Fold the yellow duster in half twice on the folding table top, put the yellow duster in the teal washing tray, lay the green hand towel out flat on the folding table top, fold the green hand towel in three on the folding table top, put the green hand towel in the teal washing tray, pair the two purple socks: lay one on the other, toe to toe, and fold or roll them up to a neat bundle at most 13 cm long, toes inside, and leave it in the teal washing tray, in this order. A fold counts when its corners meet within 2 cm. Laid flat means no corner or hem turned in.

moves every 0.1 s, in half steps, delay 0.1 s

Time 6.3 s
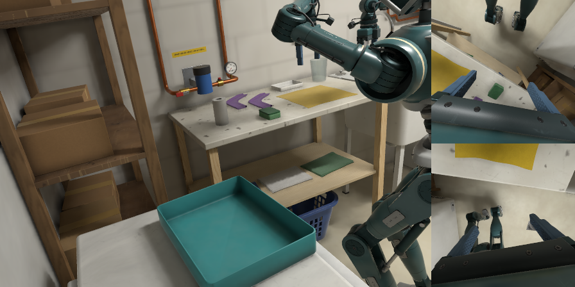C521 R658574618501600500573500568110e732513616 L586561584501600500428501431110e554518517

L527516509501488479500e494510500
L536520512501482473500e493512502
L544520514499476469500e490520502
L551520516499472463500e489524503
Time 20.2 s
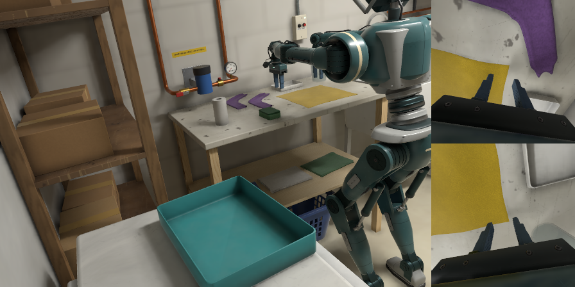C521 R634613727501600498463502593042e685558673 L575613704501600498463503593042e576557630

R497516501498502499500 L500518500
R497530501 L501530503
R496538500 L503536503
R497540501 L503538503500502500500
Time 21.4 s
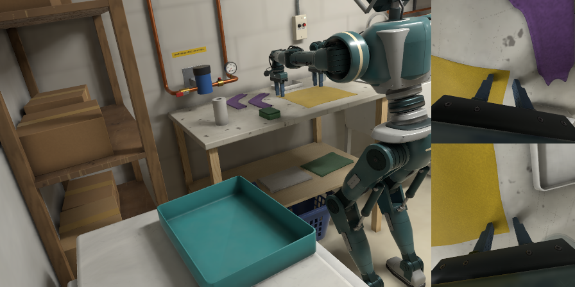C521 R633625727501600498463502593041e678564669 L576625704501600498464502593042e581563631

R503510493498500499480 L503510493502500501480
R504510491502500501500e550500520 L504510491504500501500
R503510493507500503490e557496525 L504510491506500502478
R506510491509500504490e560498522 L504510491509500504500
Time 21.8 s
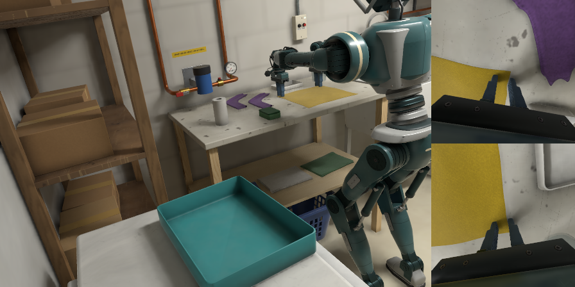C521 R634625725500600500463500593019e688563673 L577625702500600500464500593016e572563627

R505510487509500504490 L504510489509500504492
R505510487506500502493 L503512486506500502494
R506510490500500500495 L503512486502500501495e477496487
R507510492 L502512490
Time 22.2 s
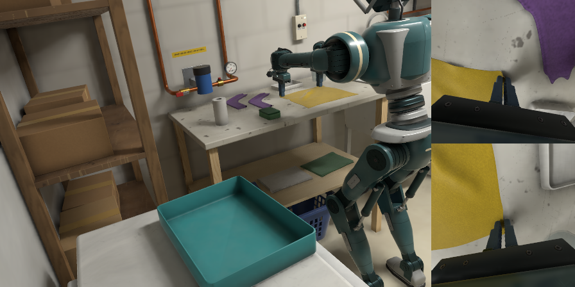C521 R634624723498600505463495593006e696563676 L578624700498600506464494593003e564562623

R509510495 L500508494
R509498495500502500495 L503500488
R510488487 L505490483
R511470478 L506474474
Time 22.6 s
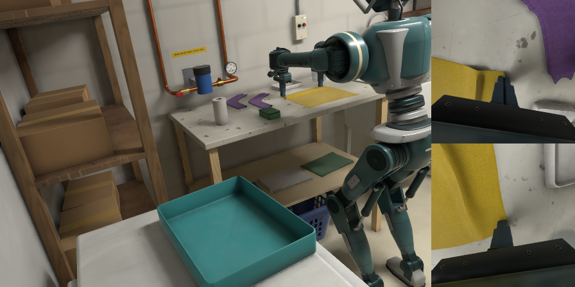C521 R636624721498600504464495593000e698563676 L578624698498600505464494593002e563561622

R510460474 L511462472
R507476481 L507474481
hold
hold
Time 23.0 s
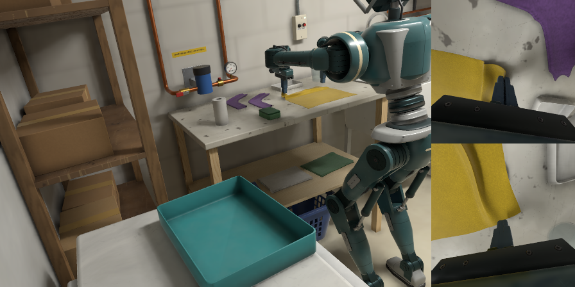C521 R638619717498600505464495593000e704560677 L580618694498600506464494593002e558558619

hold
hold
R499498504500500500510 L500500500
R496498509498500499516
R494496515496500499500
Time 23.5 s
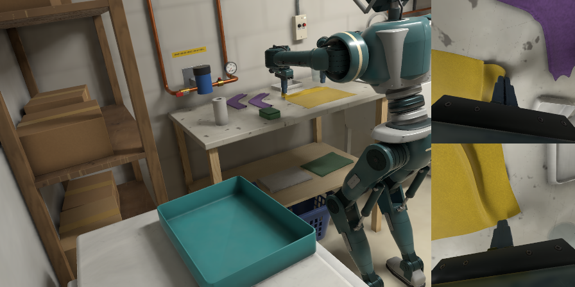C521 R637618718498600504464495593005e703560677 L580618694498600505464494593002e558558619

R492494520494500498522
R488490525494500498500
R487490527494498498518
R489492528494498498500
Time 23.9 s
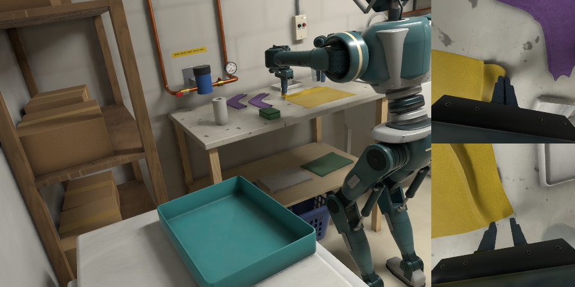C521 R635617723500600500464500593036e692559675 L580618694498600505464494593002e558558619

R490494524496500499507
R492496514496500499500
R496496509
hold
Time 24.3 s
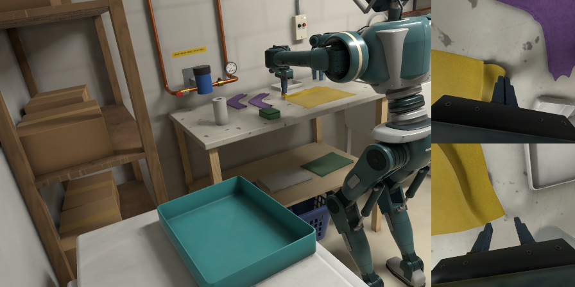C521 R633615727501600496463504593047e681559671 L580618694498600505464494593002e558558619

hold
hold
R494506498
R488514493
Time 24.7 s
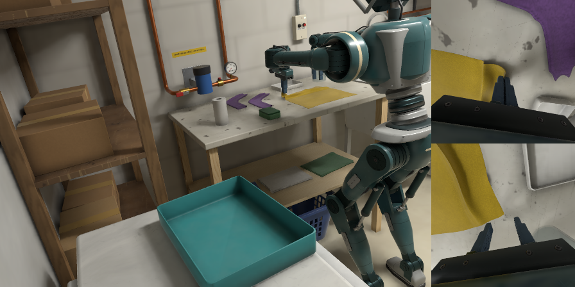C521 R633615727501600496463504593047e679559670 L580618694498600505464494593002e558558619

R482524486
R478530485500502500500
R481534488
R487534490
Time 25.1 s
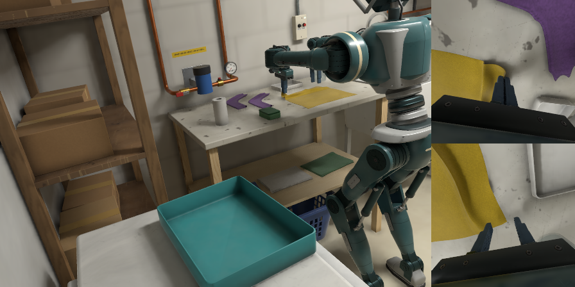C521 R629620724501600496464504593047e676562668 L580618694498600505464494593002e558558619

R493530495
R498524499
R501520498
R501524498
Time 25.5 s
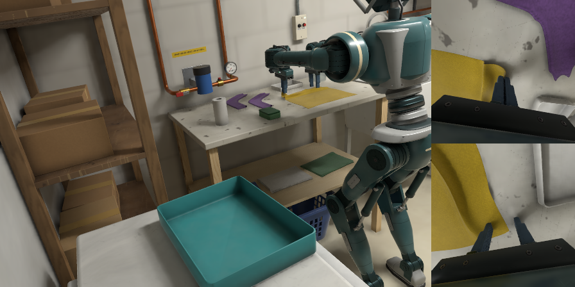C521 R628625724501600498464503593047e675564667 L580618693498600506464494593002e558558619

hold
hold
R502518494498500499488
R504514491498500499477
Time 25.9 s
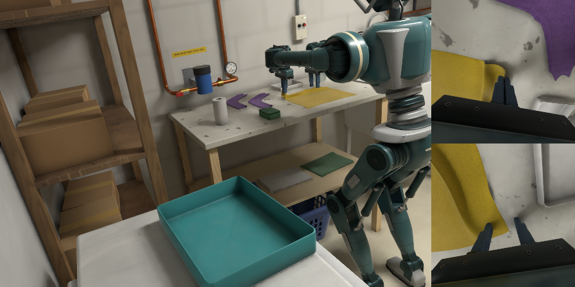C521 R628625724501600498464502593047e674564667 L580618693498600506464494593002e558558619

R505512487500500500500
R506512485504500501476
R504512489509500504500
R506512490510500506491e563496521
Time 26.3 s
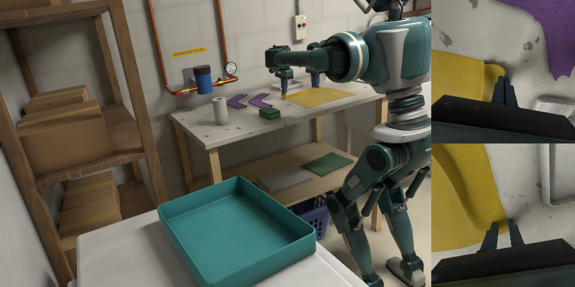C521 R628625721501600500464500593014e687564673 L580618693498600505464494593002e558558619

R507512488507500505494e546498514
R508514486502500501495e527506507
R504512489e516504502
R503510493500500500500
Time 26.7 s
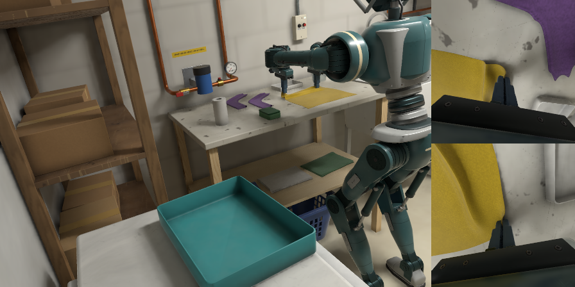C521 R629625719498600505464494593002e693563675 L580618694498600505464494593002e558558619

R506502490
R509490482
R510474476
R511460472
